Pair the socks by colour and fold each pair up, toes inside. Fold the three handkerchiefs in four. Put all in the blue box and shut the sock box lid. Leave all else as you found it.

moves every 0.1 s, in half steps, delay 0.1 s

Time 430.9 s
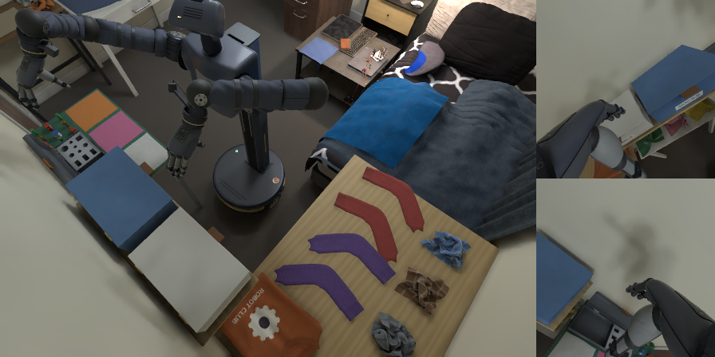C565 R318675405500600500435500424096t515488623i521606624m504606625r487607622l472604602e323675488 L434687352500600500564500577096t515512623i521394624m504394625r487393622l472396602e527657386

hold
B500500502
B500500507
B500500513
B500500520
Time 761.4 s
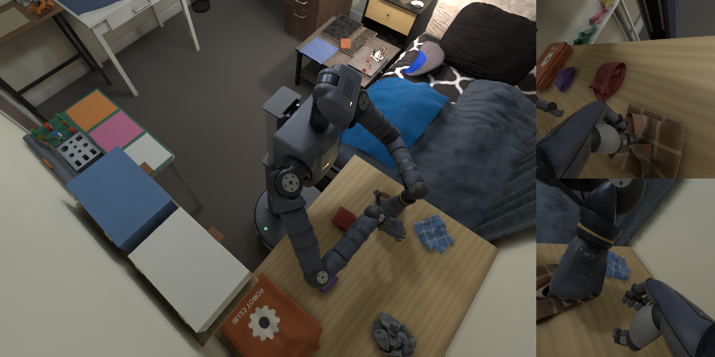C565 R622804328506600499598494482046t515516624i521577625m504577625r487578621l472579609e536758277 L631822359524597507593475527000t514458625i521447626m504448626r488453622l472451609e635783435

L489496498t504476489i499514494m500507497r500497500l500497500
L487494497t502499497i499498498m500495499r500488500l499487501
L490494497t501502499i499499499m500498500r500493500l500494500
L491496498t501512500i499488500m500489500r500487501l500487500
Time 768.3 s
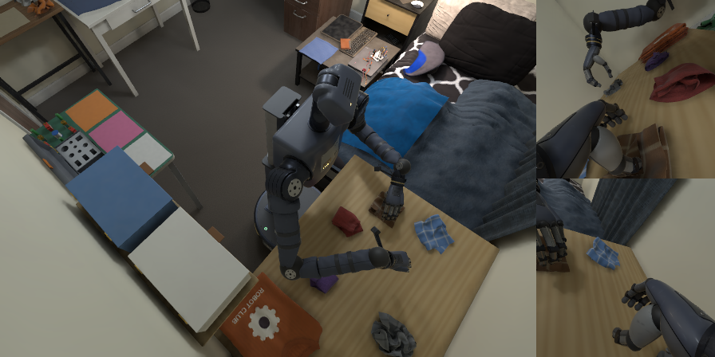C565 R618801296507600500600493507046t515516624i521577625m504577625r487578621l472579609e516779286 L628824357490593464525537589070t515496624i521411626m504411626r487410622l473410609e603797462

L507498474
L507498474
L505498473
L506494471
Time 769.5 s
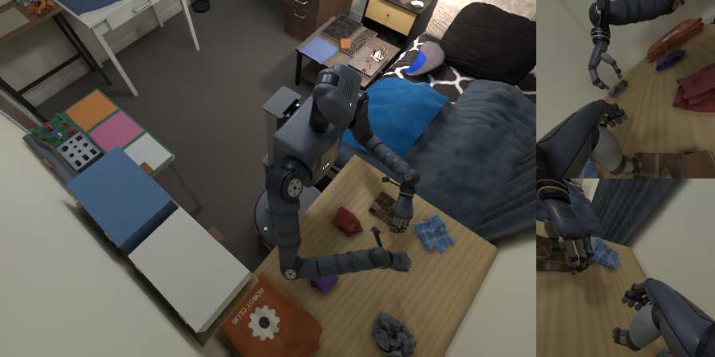C565 R618801296507600500600493507046t515516624i521577625m504577625r487578621l472579609e516779286 L634818340490593464525537589070t515496624i521411626m504411626r487410622l473410609e611798446

L505478491
L505478494
L504480495
L504484495
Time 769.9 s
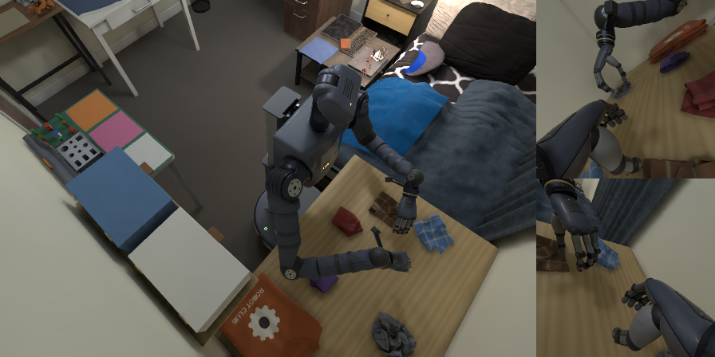C565 R618801296507600500600493507046t515516624i521577625m504577625r487578621l472579609e516779286 L635814339490593464525537589070t515496624i521411626m504411626r487410622l473410609e613797444

L504486495
L501492498
hold
hold
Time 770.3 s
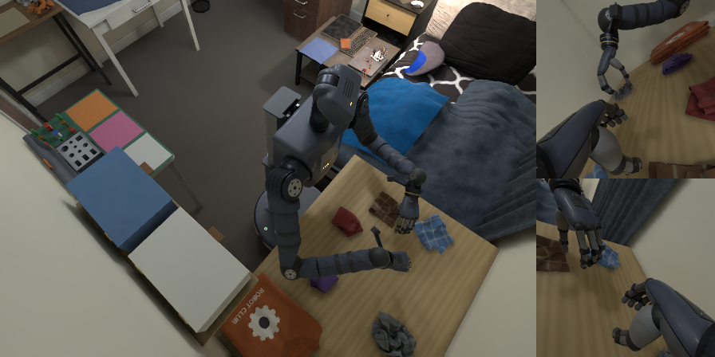C565 R618801296507600500600493507046t515516624i521577625m504577625r487578621l472579609e516779286 L635811338490593464525537589070t515496624i521411626m504411626r487410622l473410609e615797443

hold
L501500517504506498500t500505500i500495500m500495500r500495500l500494498
L505502534507510498500
L508504546508514497500
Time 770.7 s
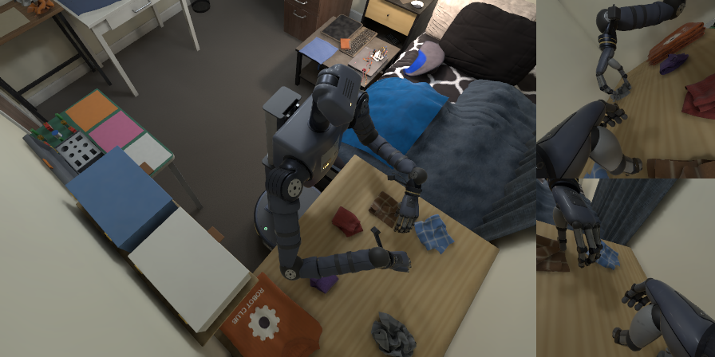C565 R618802296507600500600493507046t515516624i521577625m504577625r487578621l472579609e516779286 L635811341490594467528535589076t515499624i521408626m504408626r487407622l473407608e615796444

L507508551510518495500e513488525
L505512549512520495500
L503518542515520495500
L501522527512518495500
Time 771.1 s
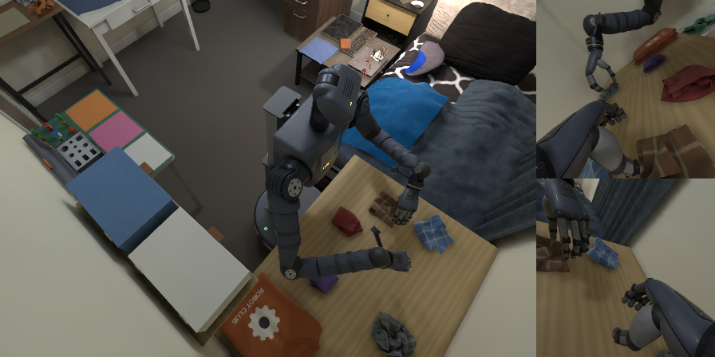C565 R618801296507600500600493507046t515516624i521577625m504577625r487578621l472579609e516779286 L637814353490597477543525587080t515501624i521406626m504406626r487405622l473405607e620793450

L500526516511514496500
L498534509
L499542504
L497540503
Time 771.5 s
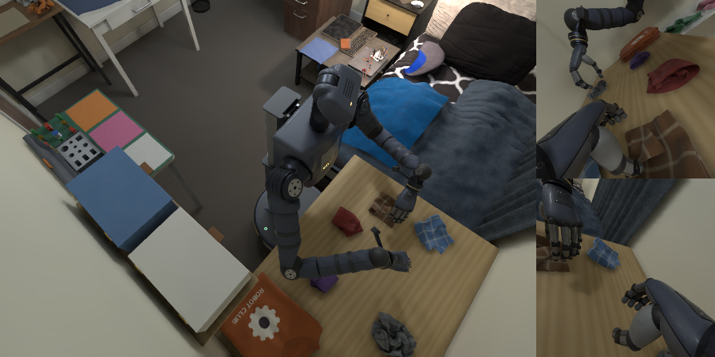C565 R618802296507600500600493507046t515516624i521577625m504577625r487578621l472579609e516779286 L637822355490598483549520585080t515501624i521406626m504406626r487405622l473405607e620792451

L497532500
L494520498
L493506496
L490500494
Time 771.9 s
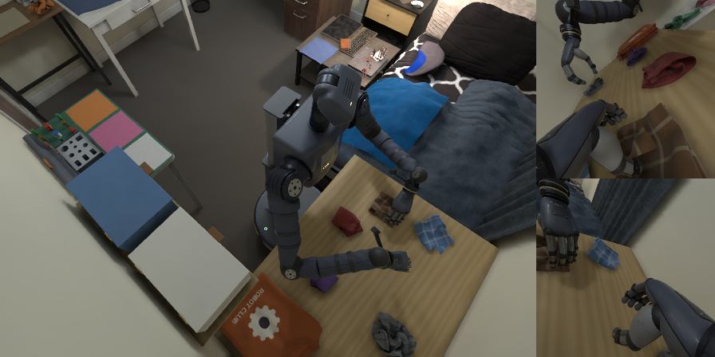C565 R618801296507600500600493507046t515516624i521577625m504577625r487578621l472579609e516779286 L636826355490598483549520585080t515501624i521406626m504406626r487405622l473405607e618793451

L489500491
L489500491
L489498491
L488500490
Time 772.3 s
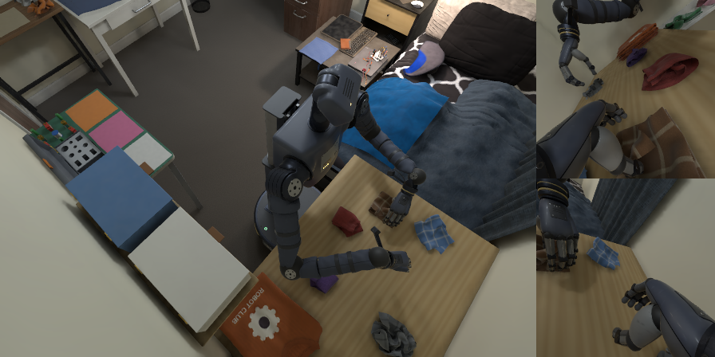C565 R618801296507600500600493507046t515516624i521577625m504577625r487578621l472579609e516779286 L634826353490598483549520585080t515501624i521406626m504406626r487405622l473405607e618794450

L488498487
L490496484
L493494484
L494490482
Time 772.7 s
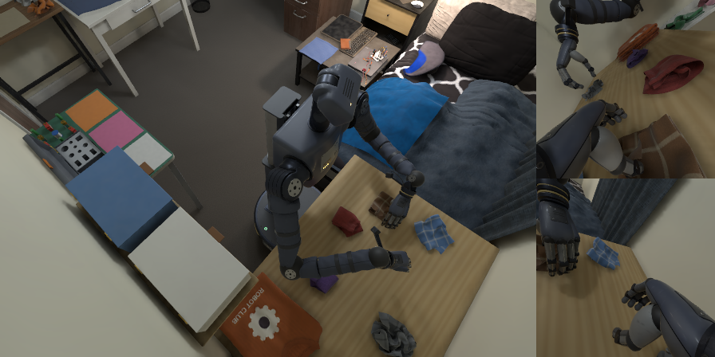C565 R618801296507600500600493507046t515516624i521577625m504577625r487578621l472579609e516779286 L631826350490598483549520585080t515501624i521406626m504406626r487405622l473405607e617794448

L496488480
L496488480
L499490480
L503492479
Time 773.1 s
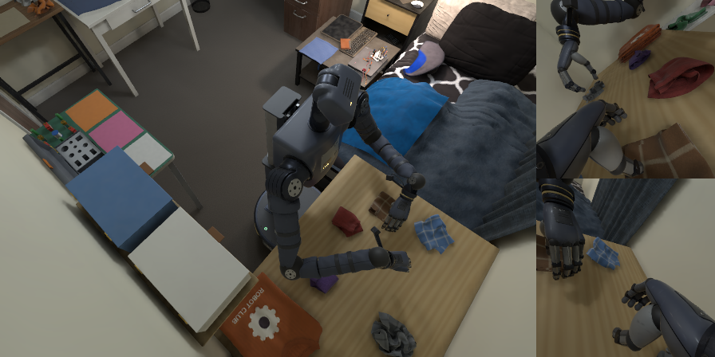C565 R618801296507600500600493507046t515516624i521577625m504577625r487578621l472579609e516779286 L630823345490598483549520585080t515501624i521406626m504406626r487405622l473405607e619794443

L504492477
L502494476
L504492477
L506492481
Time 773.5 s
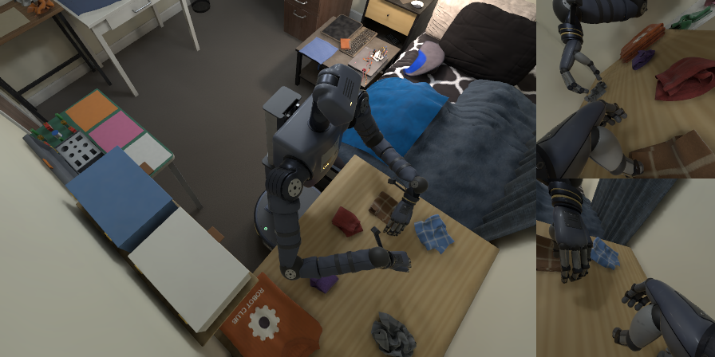C565 R618801296507600500600493507046t515516624i521577625m504577625r487578621l472579609e516779286 L631821340490598483549520585080t515501624i521406626m504406626r487405622l473405607e620794438

L506490484
L505488488
L503488490
L503486490
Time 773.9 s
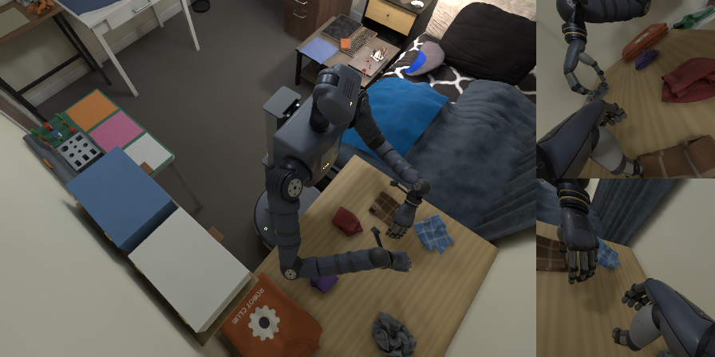C565 R618801296507600500600493507046t515516624i521577625m504577625r487578621l472579609e516779286 L632819337490598483549520585080t515501624i521406626m504406626r487405622l473405607e621793436

L504484493
L502484494
L502482494
L502482494
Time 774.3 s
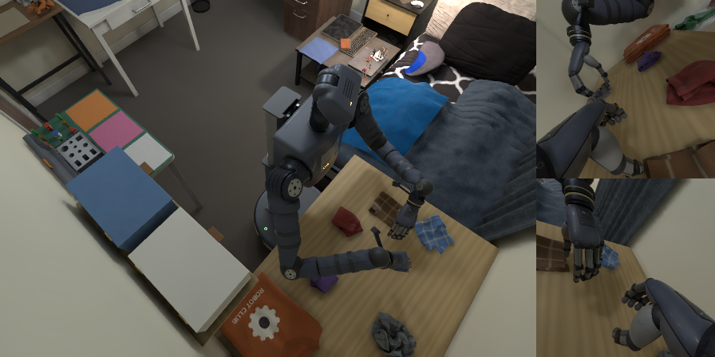C565 R618801296507600500600493507046t515516624i521577625m504577625r487578621l472579609e516779286 L633815336490598483549520585080t515501624i521406626m504406626r487405622l473405607e623792433

L501484496
L501488498
L501490498
L501494498
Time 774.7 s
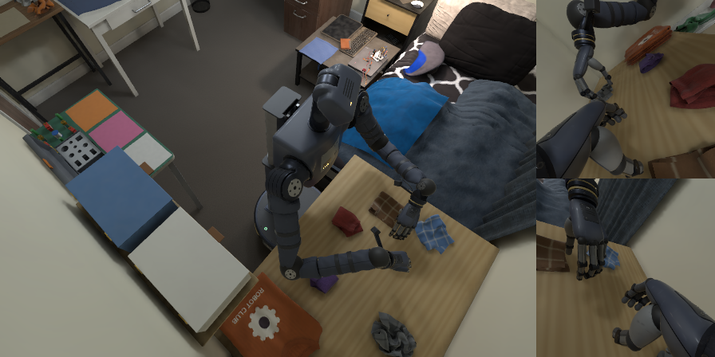C565 R618801296507600500600493507046t515516624i521577625m504577625r487578621l472579609e516779286 L633813335490598483549520585080t515501624i521406626m504406626r487405622l473405607e624792432

hold
hold
L501498517501502498500t500495500i500503500m500504500r500504500l500504502
L500500534503504497500i500510500m500510500r500505500l500505502
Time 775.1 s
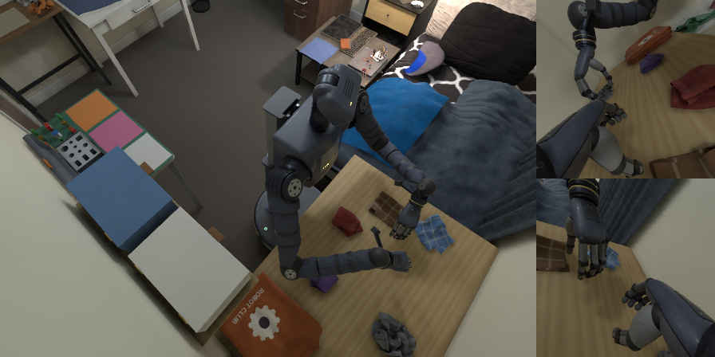C565 R618801296507600500600493507046t515516624i521577625m504577625r487578621l472579609e516779286 L633812335490598483549520585080t515501624i521406626m504406626r487405622l473406607e624791432

L501502545505506497500t500495500m500505500r500505500
L500504552508506497500t500495500i500504500m500505500r500505500l500504501
L500506555510506495500t500495500i500501500r500505500
L501508554508508494500i500502500m500501500e498498536
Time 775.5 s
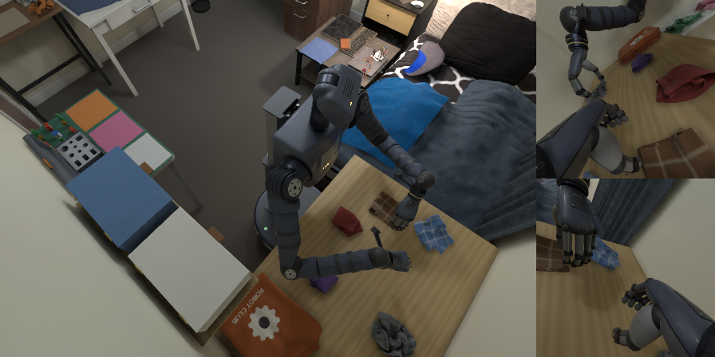C565 R618801296507600500600493507046t515516624i521577625m504577625r487578621l472579609e516779286 L634813347493599489553513584064t515493624i521415626m504415626r487413622l473413610e625790441

L499510550508510494500t501487499i500508499m500504499
L498512546511508494500t500496500i500501500m500502500
L499516538511508494500t500502500i500497500m501500500
L498520530510508495500m500498500
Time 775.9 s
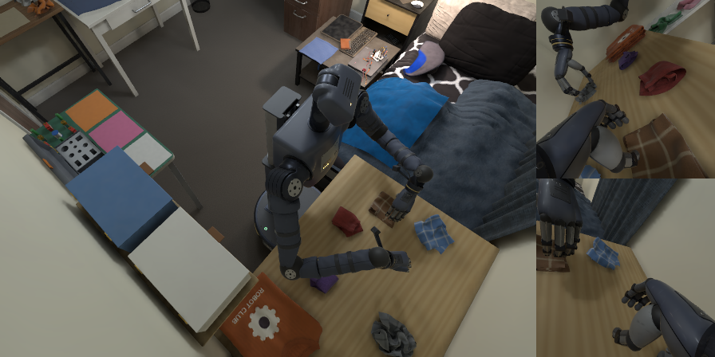C565 R618801296507600500600493507046t515516624i521577625m504577625r487578621l472579609e516779286 L634815357497600495558506581053t515486624i521419625m504417625r487415622l473413609e625790447

L497526521508506497500m500499500
L498530514
L499538510
L501542508
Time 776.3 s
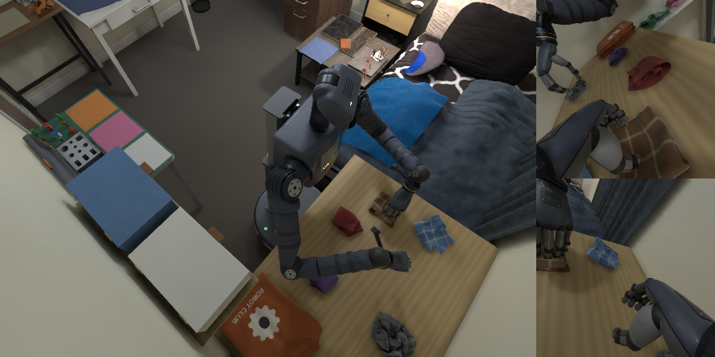C565 R618801296507600500600493507046t515516624i521577625m504577625r487578621l472579609e516779286 L634821361499600499561501579060t515491624i521416625m504416625r487415622l473413609e625789450

L500538506
L499532502
L500518500
L499506502
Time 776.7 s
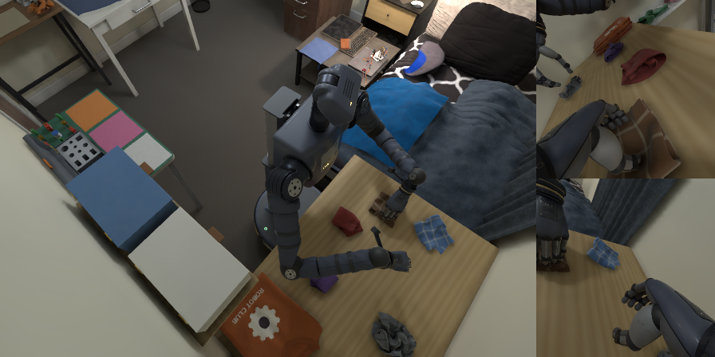C565 R618801296507600500600493507046t515516624i521577625m504577625r487578621l472579609e516779286 L633829362499600499561501579060t515491624i521416625m504416625r487415622l473413609e622791451

R504500501 L496502507
R509502502 L493502515
R511502502 L490502523
R513502500 L489502528
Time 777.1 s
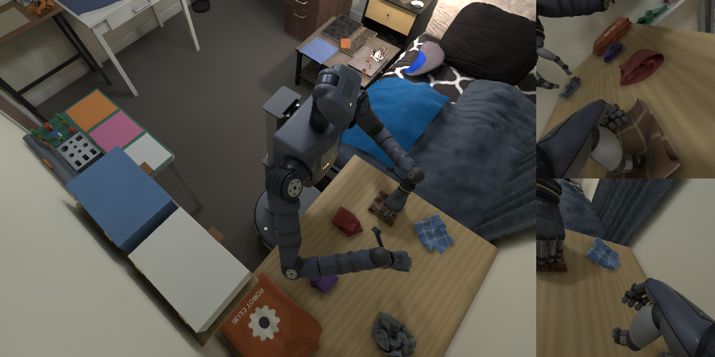C565 R619802296507600500600493507046t515516624i521577625m504577625r487578621l472579609e517779286 L632829364499600499561501579061t515491624i521415625m504416625r487415622l473413609e622791453

R514502502500498500500 L487502531i500501500
R516500503 L487502531
L490502521
R503500500
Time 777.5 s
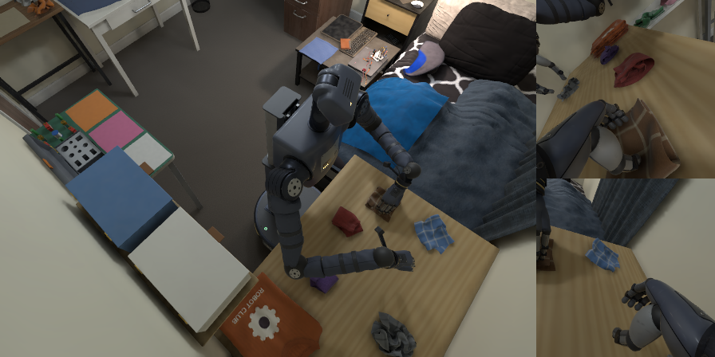C565 R623802297507600500599493508046t515516624i521577625m504577625r487578621l472579609e520779287 L630829370499600499561502579060t515491624i521416625m504416625r487415622l473413609e620790460

hold
Lt500499501
L499502504
R507502501 L493502518i501500500
